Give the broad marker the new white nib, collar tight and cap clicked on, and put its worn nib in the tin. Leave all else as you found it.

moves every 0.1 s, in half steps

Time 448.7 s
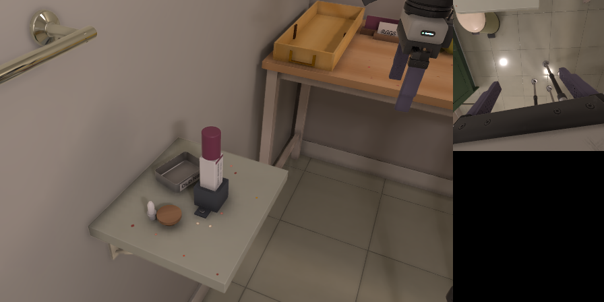C536 R571577396496600497525504597110e588536310

R500500500500500500460
R492500499500512503460
R477502500499530506460
R460504500500552510460
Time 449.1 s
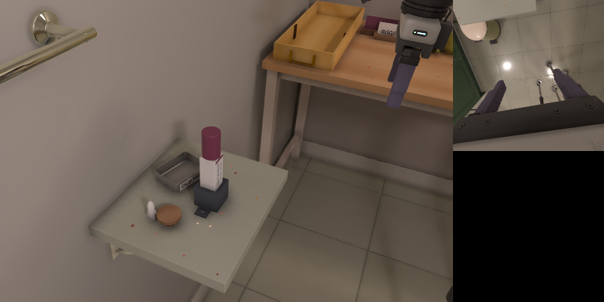C536 R568578396493600498539505592083e588537310

R446504501498570514466
R438504502495580516500e499508496
R437504500492584519500e505498494
R436504499490586520500e502508493
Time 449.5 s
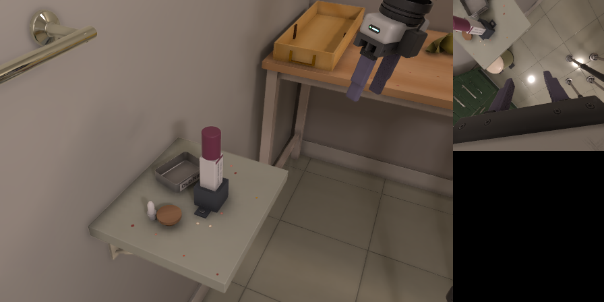C536 R556579396481598501581515556056e588539310

R434504500487584520500
R434504500485584519500
R436504501481584522500
R437504500480582523500
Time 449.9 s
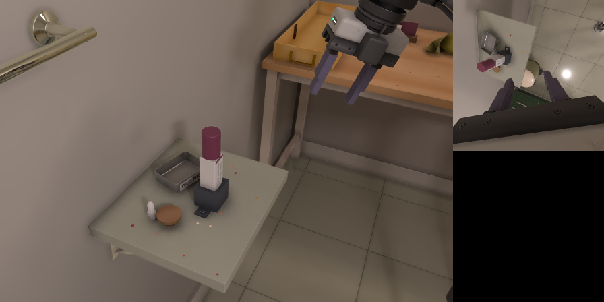C536 R542579395469595505595531498056e587543309

R437502500478580524500
R437502500474580525500
R437504500472580526500
R436502501469578526500
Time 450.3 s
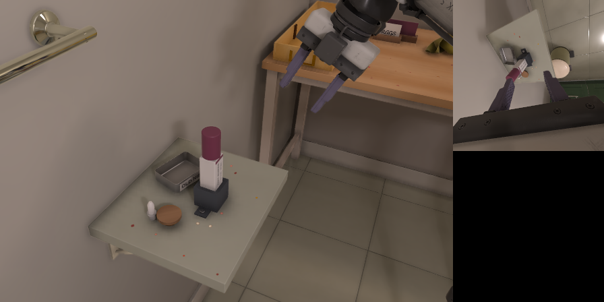C536 R529580395457590509571540442056e587545308

R436502499468576527500
R437502500463576528500e499508498
R437504500462574529500
R436504501459572529500
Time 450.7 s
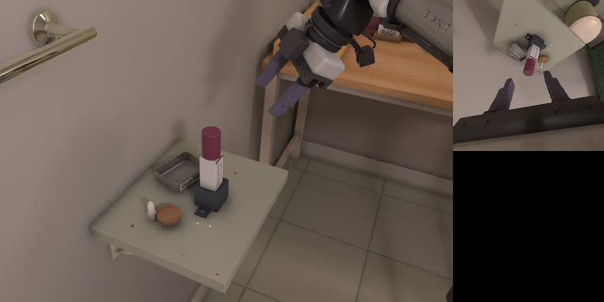C536 R515581395446583512522528407056e586546308

R437502500458570530500
R446500501461562528500
R457500500469548522500
R472500499480530513500
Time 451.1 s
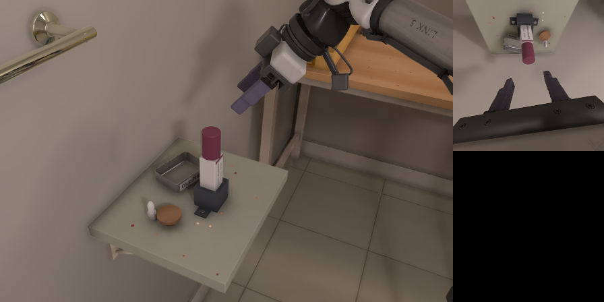C536 R505581394438577514480502402056e586545309

hold
hold
R500502500501500502500
R496512501
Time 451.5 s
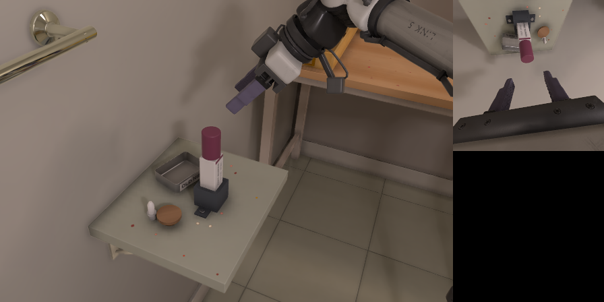C536 R504581394437576515477500403056e586545309

R491526502
R484548505
R478564507
R472572509
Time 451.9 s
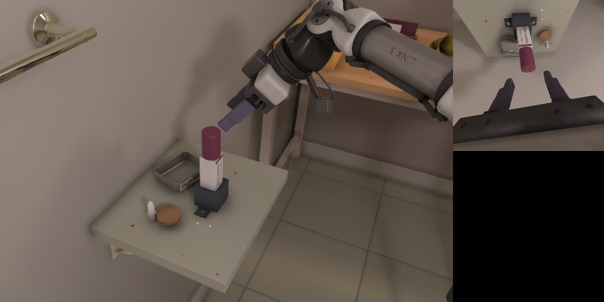C536 R500592395437576515477500403056e585549310

R469570509e482546516
R466562508
R467552510
R472538506
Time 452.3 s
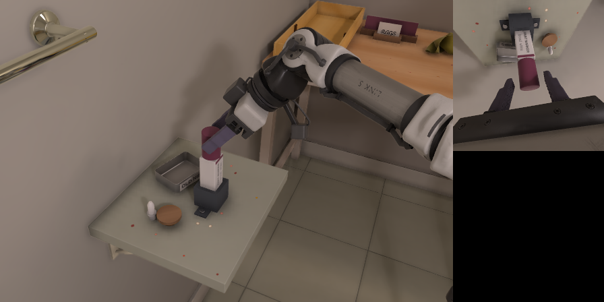C536 R493604397437576515477500403056e581557314

R479528506
R488512501
R496504501
hold
R500500500500500500460
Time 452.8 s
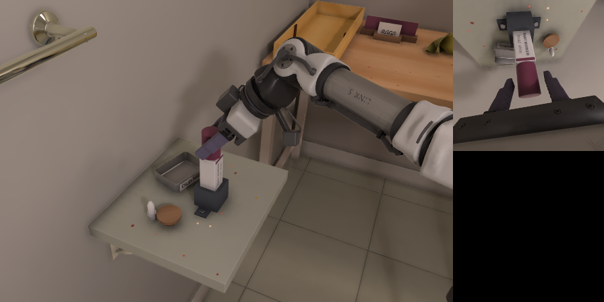C536 R491607397437576515477500403056e580560315

R500500500500500500460
R500500500500500500460
hold
hold
R500500500500500500460
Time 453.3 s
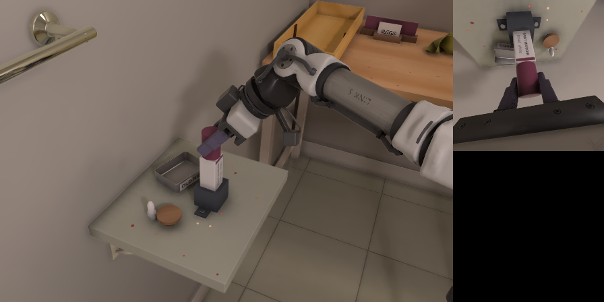C536 R491607397437576515477500403035e580560315

R500500500500500500465
hold
R504500502498500504500
R510498503496500508500
R514498505497500510500
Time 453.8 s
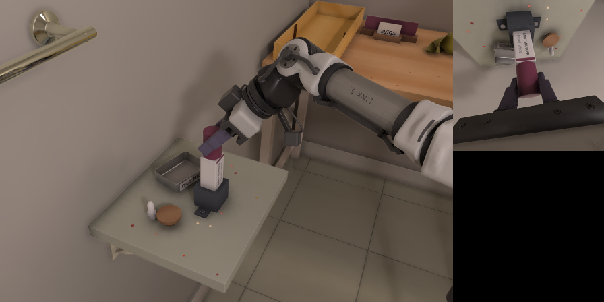C536 R491607398435574514477498403034e580559315

R511498504497500510500
R511494504
R511488504498500507500
R511480504
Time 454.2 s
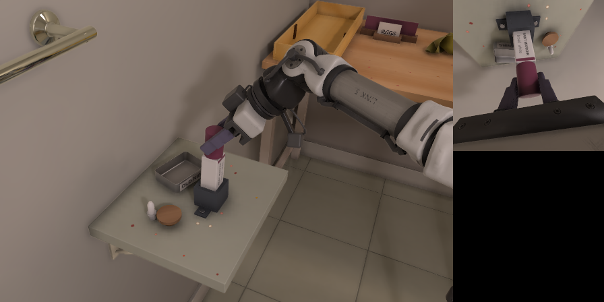C536 R492606398433573514478498403034e580559314

R510472503
R510476503
hold
hold
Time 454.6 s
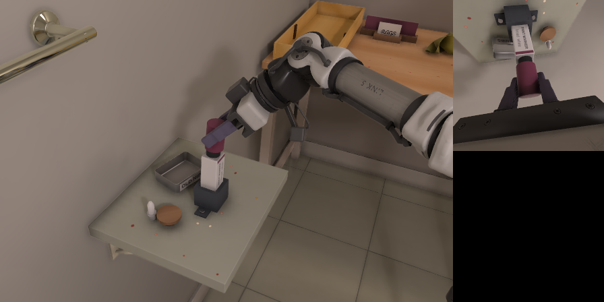C536 R492603398431571512478495403034e581557314

hold
R497496500503500490500
R490490497505500484500
R489470496505500486500
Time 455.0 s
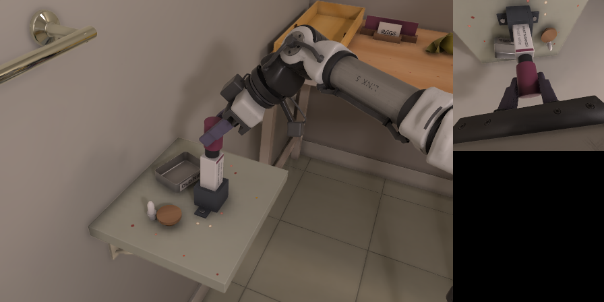C536 R491601398436575514478499403034e580556315

R494448499
R511428511
R528430524500502500500
R544486534500504500500
